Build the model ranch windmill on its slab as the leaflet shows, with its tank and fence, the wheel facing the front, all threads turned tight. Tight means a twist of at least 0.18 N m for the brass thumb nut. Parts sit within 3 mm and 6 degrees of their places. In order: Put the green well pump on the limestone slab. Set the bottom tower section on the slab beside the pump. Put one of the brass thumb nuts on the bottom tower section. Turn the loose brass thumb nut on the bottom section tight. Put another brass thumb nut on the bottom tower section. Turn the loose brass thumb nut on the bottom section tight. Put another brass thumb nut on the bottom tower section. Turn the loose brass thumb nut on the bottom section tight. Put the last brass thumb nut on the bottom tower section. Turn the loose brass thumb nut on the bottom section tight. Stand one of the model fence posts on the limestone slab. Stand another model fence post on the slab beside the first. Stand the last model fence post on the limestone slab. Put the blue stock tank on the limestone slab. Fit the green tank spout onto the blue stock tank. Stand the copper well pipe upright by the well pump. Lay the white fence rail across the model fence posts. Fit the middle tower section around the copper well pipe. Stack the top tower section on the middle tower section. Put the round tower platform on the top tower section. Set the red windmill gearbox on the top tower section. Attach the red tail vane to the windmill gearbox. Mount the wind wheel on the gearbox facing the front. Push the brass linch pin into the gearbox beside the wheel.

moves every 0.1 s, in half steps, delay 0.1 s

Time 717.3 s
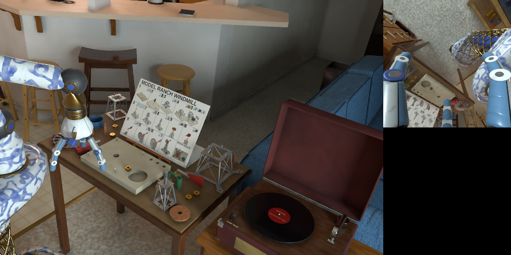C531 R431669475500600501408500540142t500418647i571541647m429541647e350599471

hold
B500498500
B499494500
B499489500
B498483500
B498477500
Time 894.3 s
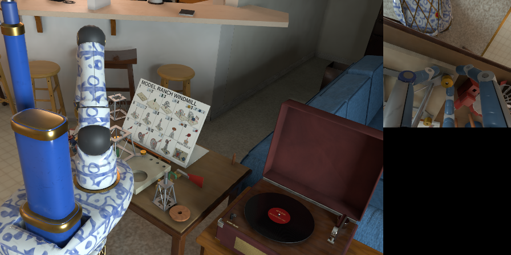C531 R407740580499600500431499572046t500473646i525514646m472524648e425602554

R490502544m508488497
R485502571m507489497
R488500564m502496499
R490500518m500501500
R485500476m499503501
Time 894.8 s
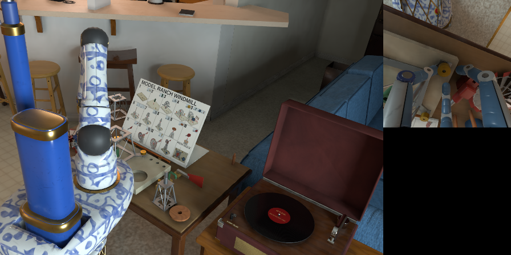C531 R406740591500600499431500572040t500470647i525514646m477511646e426606559

R466498472m499503501
R453498485t500504499
R476500473t500507498
R509500454t500508498
R535500469t500503500
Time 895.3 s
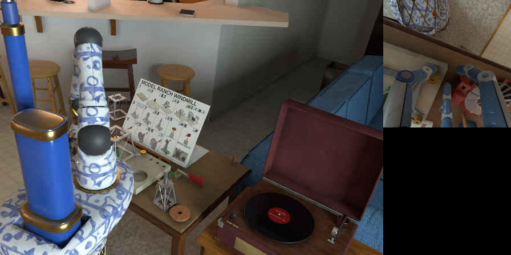C531 R399740584500600500431500572040t500472646i525514646m476514647e421604556

R542500495t500499500
R539500487t500498501
R529500470m498492499
R509500499m501489498
R492500545m508488497
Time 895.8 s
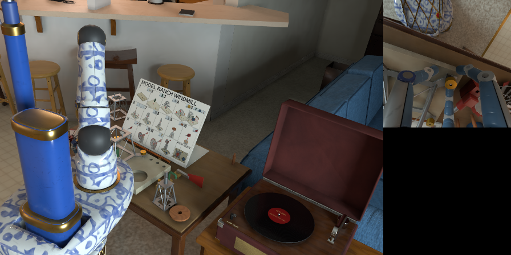C531 R408740579499600500431499572048t500472647i525514646m468522648e425602555

R487500569m508490497
R487500562m503499500
R488500519m500502501
R484500477t500502499m499503501
R466500472
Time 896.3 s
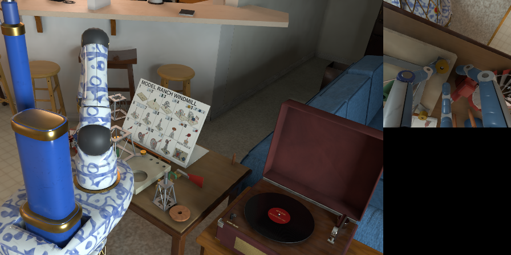C531 R405740590500600499431500572042t500469648i525514646m476512646e425605559

R453498482t500505498
R476498473t500507498m500501500
R510500456t500508498
R535500469t500502500
R542500495t500499500
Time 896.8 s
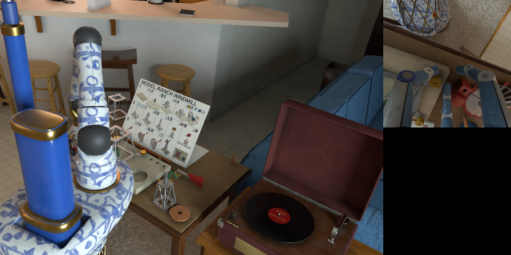C531 R401740581499600500431499572040t500474646i525514646m476516647e422603555

R539500487t500498501m499496500
R530500472m498492500
R512500500m500487499
R497502542m503480498
R489500566m506484497
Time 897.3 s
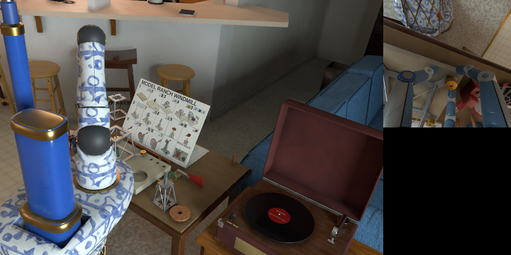C531 R407740582499600500430499572044t500472647i525514646m472518648e425603556

R487500562m503497499
R488500519m501502500
R485500479m500504501
R466498472t500503499
R452498483
